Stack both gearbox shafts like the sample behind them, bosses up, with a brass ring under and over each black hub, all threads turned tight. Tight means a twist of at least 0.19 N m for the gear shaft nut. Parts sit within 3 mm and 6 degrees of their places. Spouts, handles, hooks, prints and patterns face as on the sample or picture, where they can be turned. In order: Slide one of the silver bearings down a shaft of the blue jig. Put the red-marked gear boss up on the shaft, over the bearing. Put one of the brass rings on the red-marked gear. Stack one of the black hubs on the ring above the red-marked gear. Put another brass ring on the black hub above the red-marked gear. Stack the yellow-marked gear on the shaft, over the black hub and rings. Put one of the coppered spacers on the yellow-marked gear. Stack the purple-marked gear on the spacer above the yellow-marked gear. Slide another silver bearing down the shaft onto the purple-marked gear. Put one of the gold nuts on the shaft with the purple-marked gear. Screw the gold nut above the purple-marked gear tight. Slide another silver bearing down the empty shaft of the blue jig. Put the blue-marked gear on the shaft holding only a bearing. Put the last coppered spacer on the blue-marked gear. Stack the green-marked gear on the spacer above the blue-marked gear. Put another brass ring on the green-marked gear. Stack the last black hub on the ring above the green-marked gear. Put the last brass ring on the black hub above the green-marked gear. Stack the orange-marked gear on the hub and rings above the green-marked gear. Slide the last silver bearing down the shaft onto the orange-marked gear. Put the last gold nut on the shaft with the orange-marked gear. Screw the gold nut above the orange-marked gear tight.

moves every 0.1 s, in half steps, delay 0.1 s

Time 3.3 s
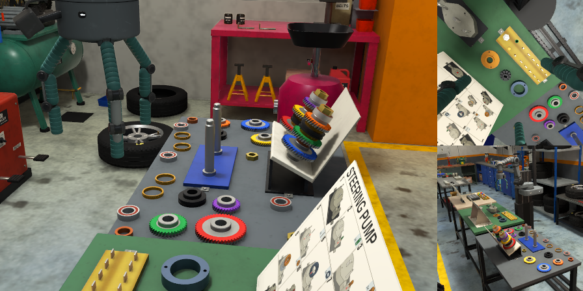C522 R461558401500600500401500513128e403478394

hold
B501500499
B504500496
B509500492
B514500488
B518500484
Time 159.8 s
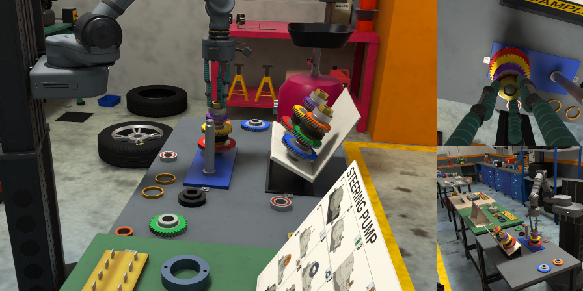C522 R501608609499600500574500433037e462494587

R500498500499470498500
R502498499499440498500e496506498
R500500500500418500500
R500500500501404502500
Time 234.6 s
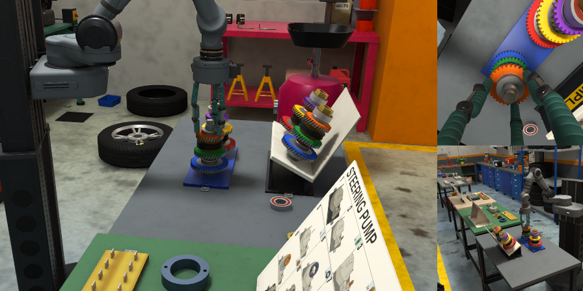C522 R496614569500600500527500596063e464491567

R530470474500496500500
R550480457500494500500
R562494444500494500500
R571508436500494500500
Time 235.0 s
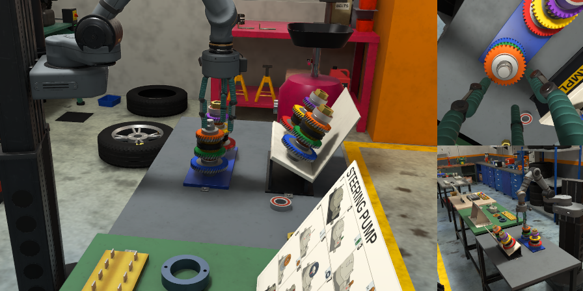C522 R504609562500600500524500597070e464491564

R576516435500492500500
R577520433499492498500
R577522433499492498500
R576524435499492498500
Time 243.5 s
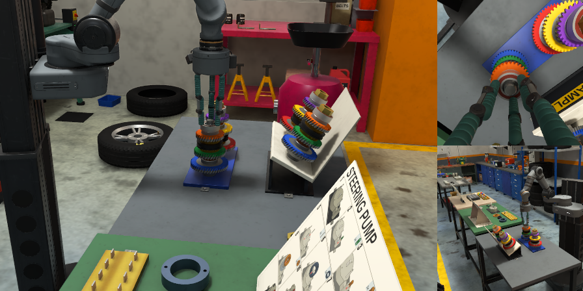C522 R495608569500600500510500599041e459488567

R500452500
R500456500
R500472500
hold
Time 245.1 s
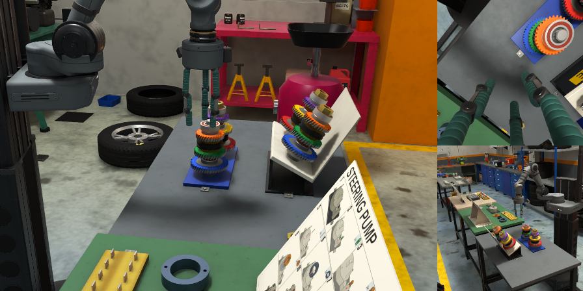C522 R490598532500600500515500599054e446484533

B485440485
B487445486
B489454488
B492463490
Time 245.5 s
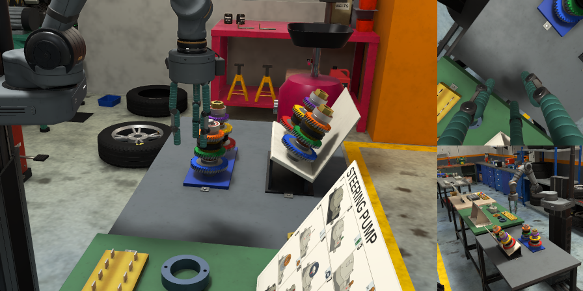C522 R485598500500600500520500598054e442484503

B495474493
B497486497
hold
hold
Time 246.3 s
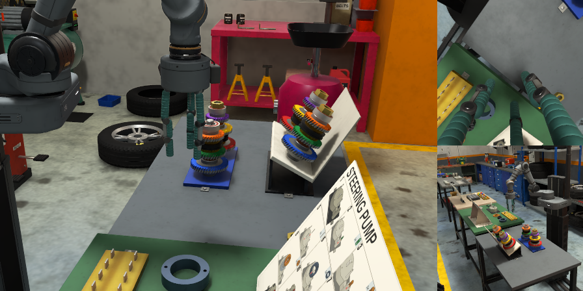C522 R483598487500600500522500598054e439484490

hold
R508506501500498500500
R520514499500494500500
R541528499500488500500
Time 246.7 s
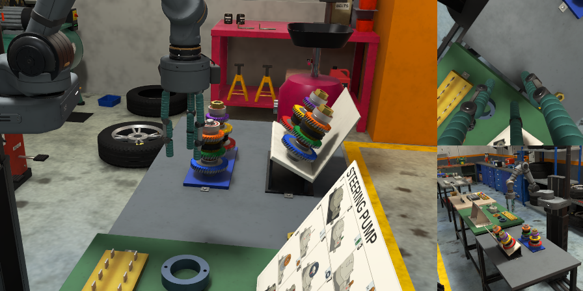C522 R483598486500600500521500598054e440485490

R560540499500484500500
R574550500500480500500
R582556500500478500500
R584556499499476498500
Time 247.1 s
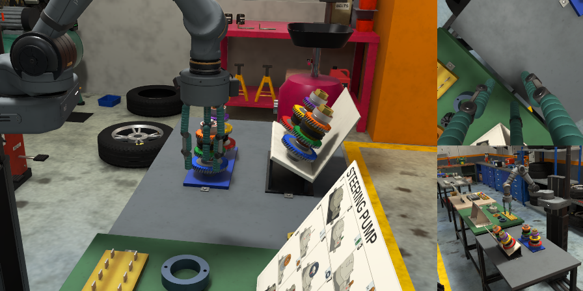C522 R495606486499600500510500599054e453492489

R585558498500476497500
R587558499500476497500
R587558499500476497500
R587558499499476496500
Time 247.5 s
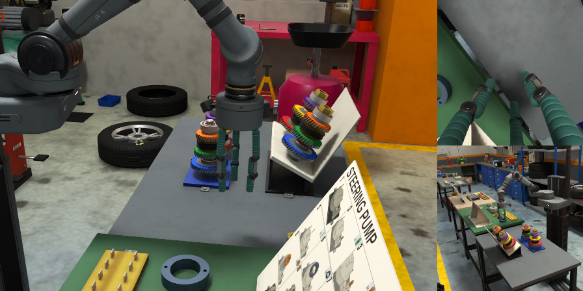C522 R515620486498600500490499600054e474510490

R587558497499476496500
R585556498499476498500
R588556498499476498500
R581552499500478497500
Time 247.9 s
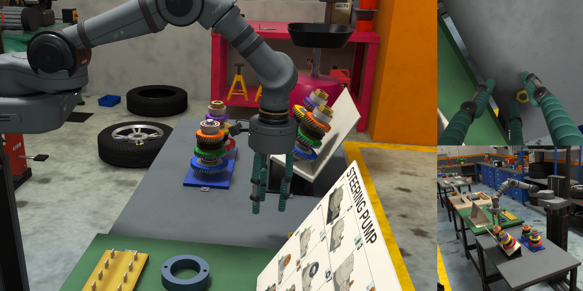C522 R531631486498600500475499597054e484524491

R570546498499482496500
R548532498499488496500
R531518499500492497500
R517508498
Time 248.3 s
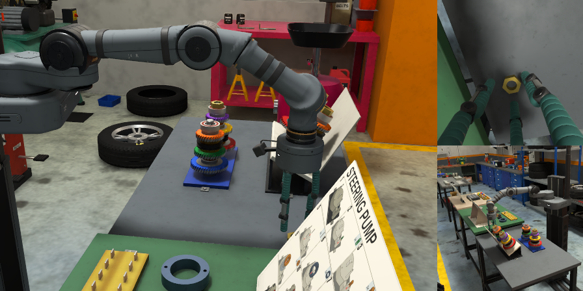C522 R545640486499600500463499593054e492545494

R507502499499498498500
hold
hold
R500514500
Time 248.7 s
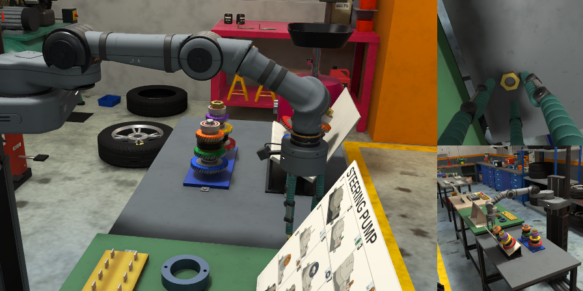C522 R547641486499600500461500592054e492549495

R500528500
R501536502
R503532500
R502528499
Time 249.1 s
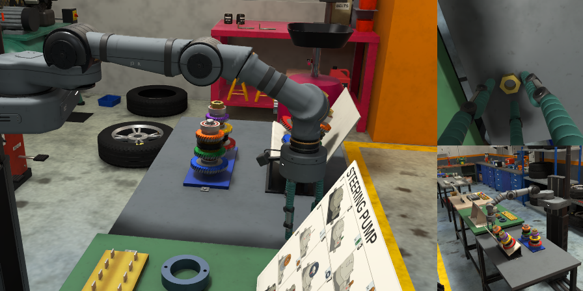C522 R547646486499600500460500592054e493553495

R500522500499500498472
R499514498
hold
R502500499
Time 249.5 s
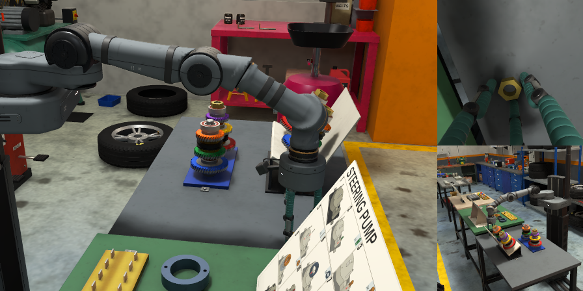C522 R547651486500600500461500592046e493557496

hold
R500492503500498500500
R495480510500494500500
R486466523500480500500
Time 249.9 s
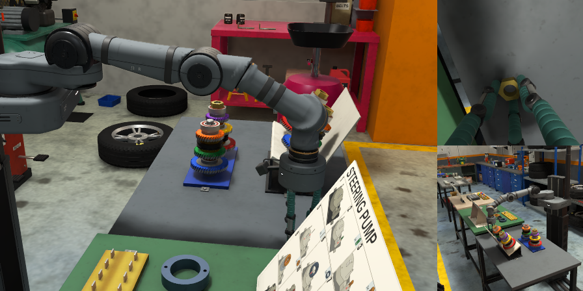C522 R547651486500600500460500592035e493556496

R474454541500466500500
R462446560501452502500
R454444572501444502500e474414525
R449446578500438503500
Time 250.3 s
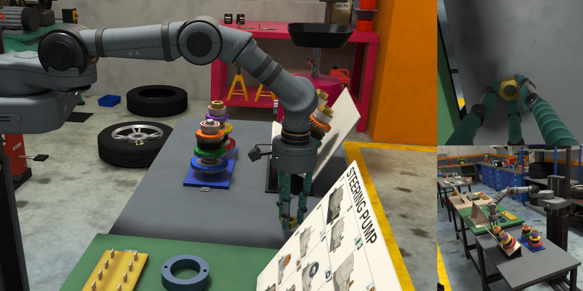C522 R542642494501600499440501580035e491539498

R447448580500436503500
R449448581501434504500
R449448581501434504500
R449448578500436503500
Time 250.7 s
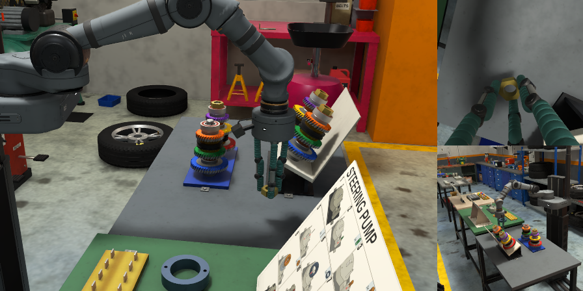C522 R532630511501600499410501544035e483522506

R450448580501434502500
R450448580500434503500
R450450580500434503500
R450450580500436503500
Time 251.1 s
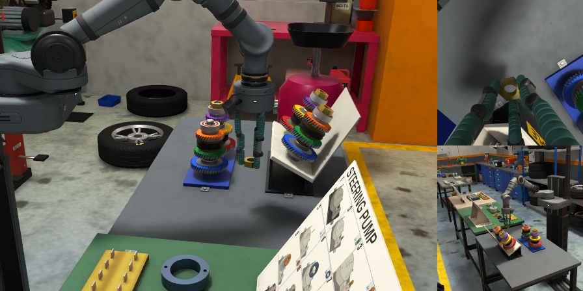C522 R521619528501600500400501496035e475510515

R450448580500436503500
R450448580500436503500
R450450580500434503500
R450454583500432500500
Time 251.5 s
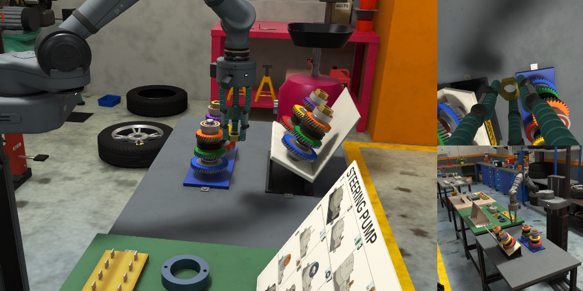C522 R510608544500600500413500451035e466501523

R451464581500434500500
R453476577500438503500
R460486566500446503500
R471494549501460502500
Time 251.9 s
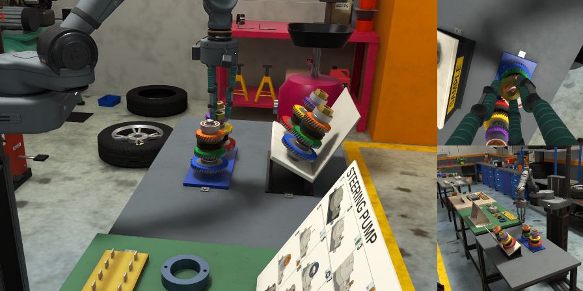C522 R500600561500600499447500415035e459496532

R481498530500476500500
R490498513500488500500
hold
hold
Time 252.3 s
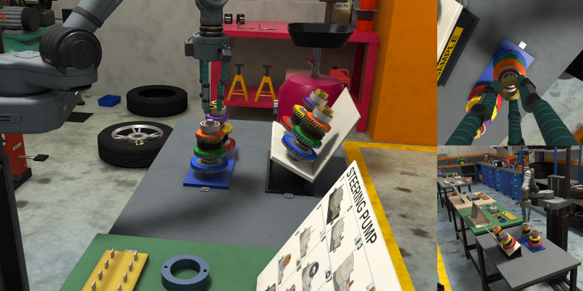C522 R495599569500600499466499406035e457495536

hold
hold
R503512500e503514497
R503524500e504516499
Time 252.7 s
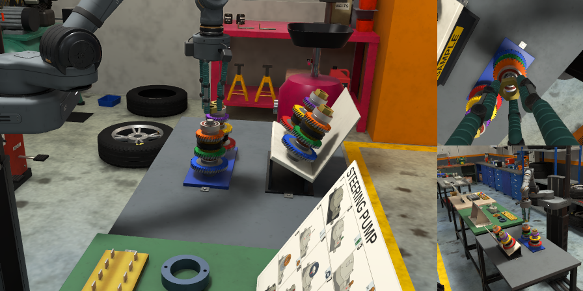C522 R495599569500600499466499406035e457495536

R500528500503500500500
R500526500
R500522500
R500514500
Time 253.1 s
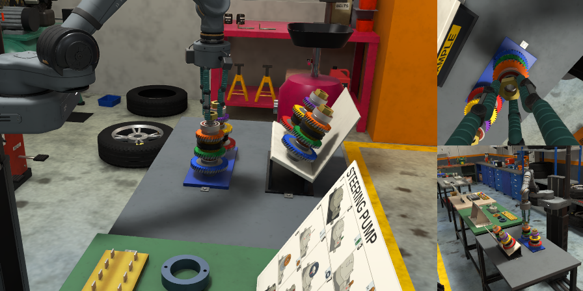C522 R496604569500600500466500406035e458499536

R500510500
R500510500
hold
hold
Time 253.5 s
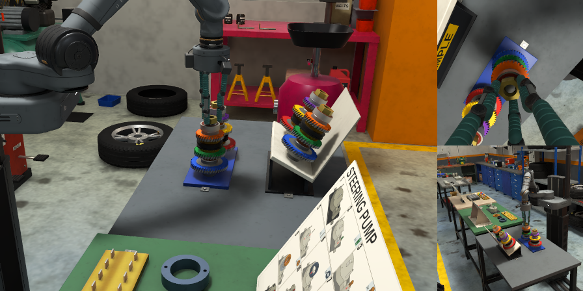C522 R495607569500600500466500406035e459499537

R503506500500530500500
R503506500500564500500
R503506500500586500500
R501506502500598500500
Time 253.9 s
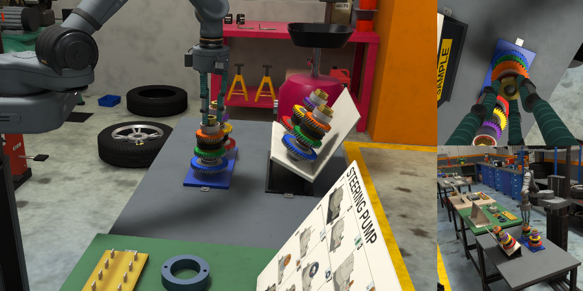C522 R495607569500600500433500426035e459499537

R501506502500606500500
R503506500500608500500
R503506500500608500500
R503506500500606500500
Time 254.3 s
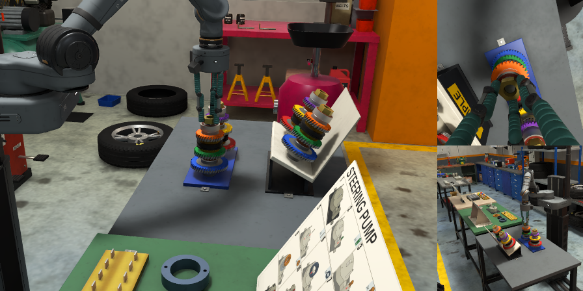C522 R495607569500600500401500485035e459499537

R503506500500606500500e500510497
R503506500500606500500
R503506500501608502500
R503506500501606502500
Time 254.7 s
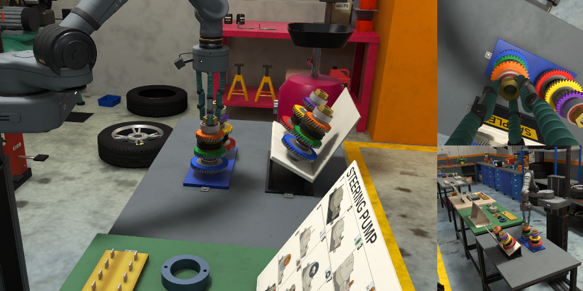C522 R495607569500600500419500559035e459500537

R501506502500606500500
R501506502500606500500
R503506500503606500500
R503506500502608499500
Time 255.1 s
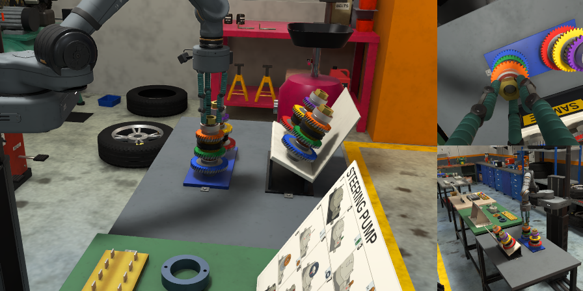C522 R495607569500600499484501599035e459500537

R503506500500608500500
R501506502502606499500
R501506502502606499500
R501506502500608500500e497506497
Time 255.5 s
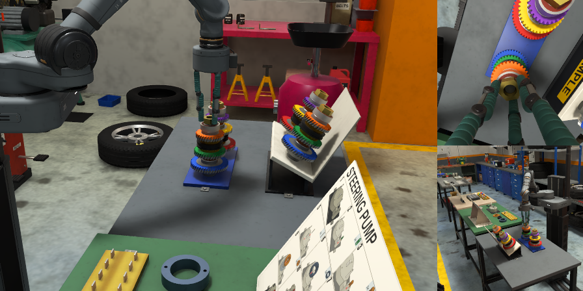C522 R495607569500600500558500582035e459500537

R503506500502608499500
R503506500502606499500
R503506500500608500500
R501506502500608500500
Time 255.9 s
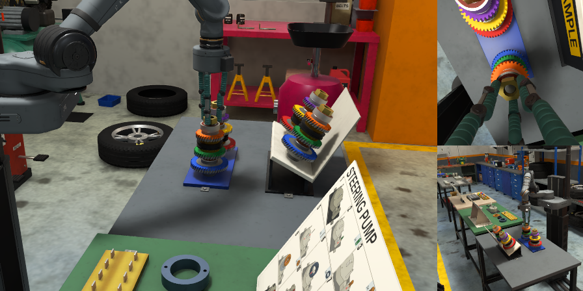C522 R495607569500600500599500517035e459501537

R501506502502608499500
R501506502500606500500
R503506500500594500500
R503506500500576500514e498510494
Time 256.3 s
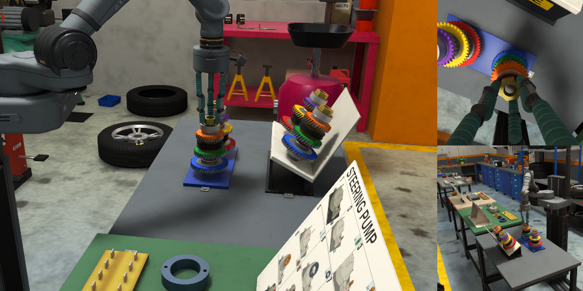C522 R495607569500600500582500443035e459500537

R501502502500544500500
R500496500
R500492500500504500500
hold
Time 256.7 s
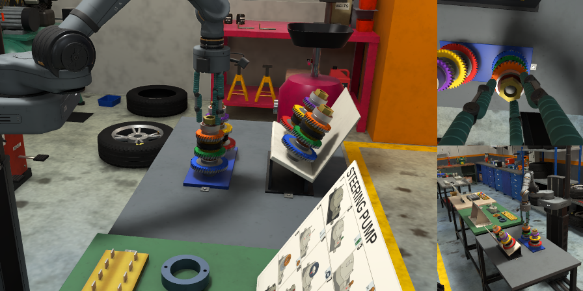C522 R495607569500600500564500423049e458501536

R500500500
hold
R500500500500494500500
R500500500500468500500
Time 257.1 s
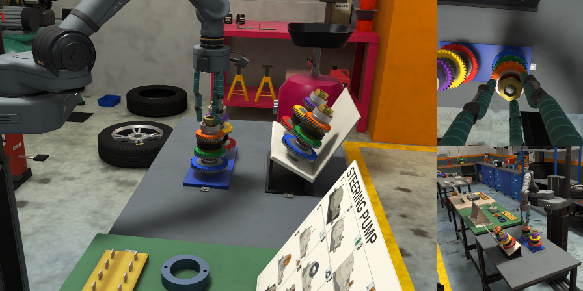C522 R495607569500600500564500423049e458501536

R500500500500440500500
R500500500500416500500
R500500500500400500500
R500500500500394500500
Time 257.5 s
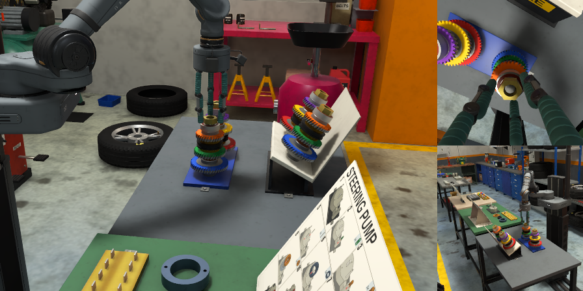C522 R495607569500600500593500462049e458501536

R500500500500394500500
R500500500500392500500
R500500500500392500500
R500500500500394500500
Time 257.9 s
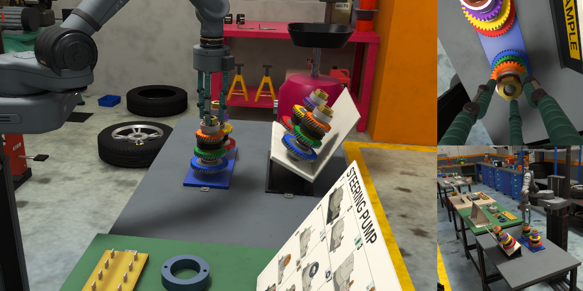C522 R495607569500600500592500539049e459500537

R500500500500394500500
R500500500500394500500
R500500500500392500500
R500500500500392500500
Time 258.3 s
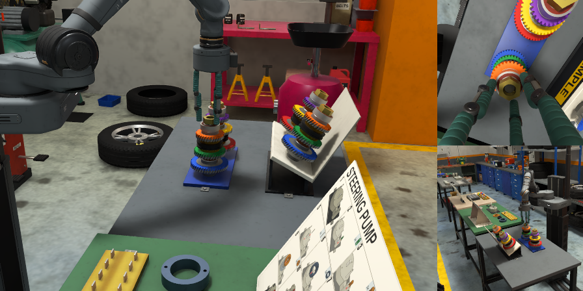C522 R495607569500600500537500593049e459500537

R500500500500394500500
R500500500500394500500e500508497
R500500500500394500500
R499500498500394500500
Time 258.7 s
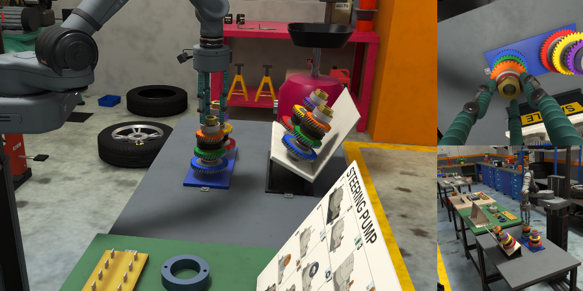C522 R495607569500600500460500592049e458500537

R500500500500392500500
R501502502500394500500
R500500500498394501500
R500500500498392501500
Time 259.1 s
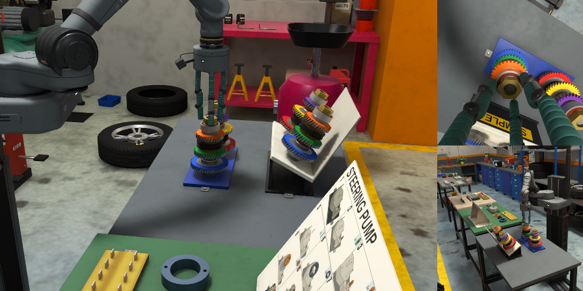C522 R495607569500600500407500536049e458500537

R500500500500392500500
R500500500500394500500
R500500500499394498500
R500500500499392498500
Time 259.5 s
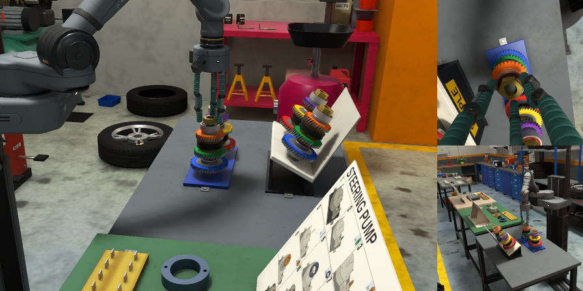C522 R495606569500600500409500458049e459499537

R500500500500396500500
R500500500500408500500
R500500500500424500477
R500502500500454500500
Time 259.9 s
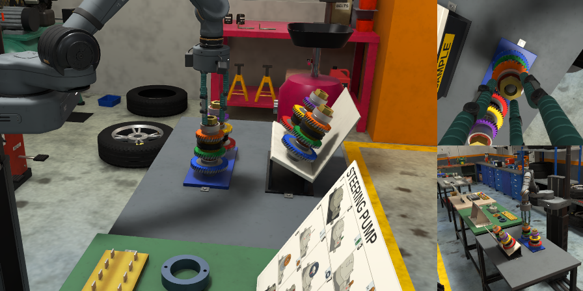C522 R495607569500600500459500409049e459499537

hold
hold
hold
hold
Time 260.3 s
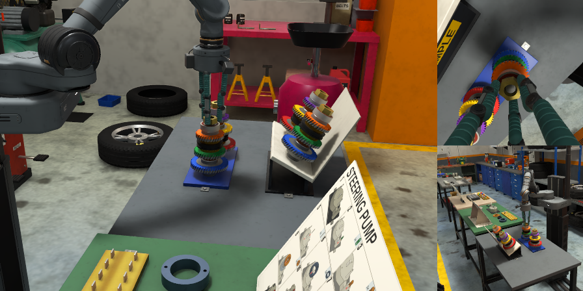C522 R495607569500600500472500404036e459499538

R500500500500500500500
hold
hold
R501500502500530500500
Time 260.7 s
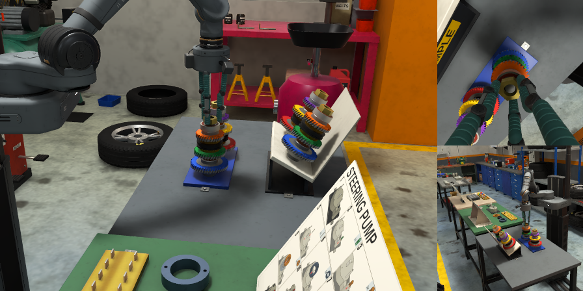C522 R495607569500600500472500404035e459499537

R501500502500564500500e497504497
R501500502500586500500
R502500499500600500500
R501500502500606500500
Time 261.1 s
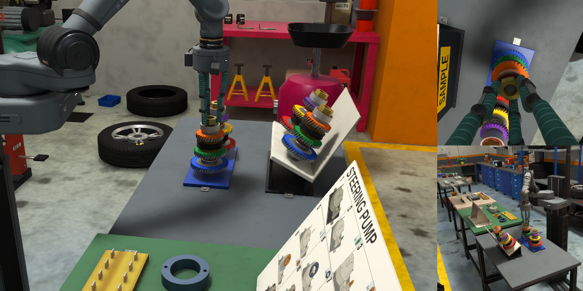C522 R495607569500600500430500429035e459499537

R501500502500608500500
R501500502500606500500
R501500502500606500500e499508496
R501500502500608500500
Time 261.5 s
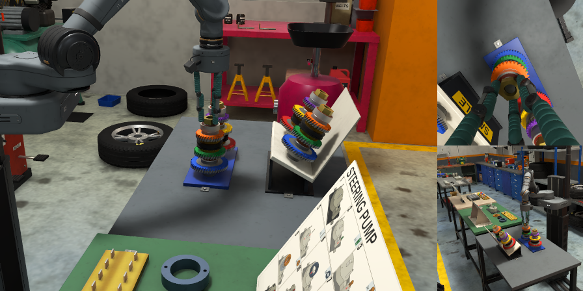C522 R495607569500600499400500499035e459499538

R501500502502608499500
R501500502500606500500
R501500502500606500500
R501500502502606499500
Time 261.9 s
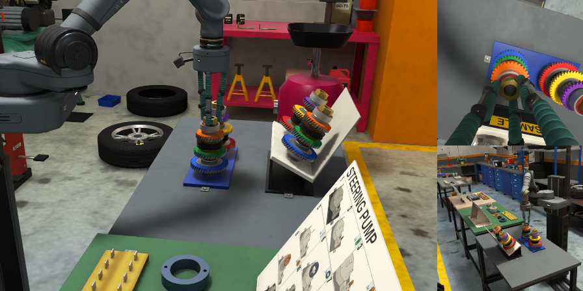C522 R495607569500600499430500571035e459500537

R501500502502606499500
R501500502502606499500
R501500502502608499500
R501500502502606499500
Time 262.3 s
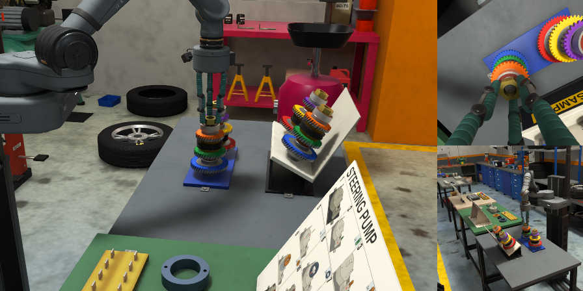C522 R495607569500600500501500600035e459500537

R501500502502606499500
R501500502500606500500
R501500502500608500500e496504495
R501500502500608497500
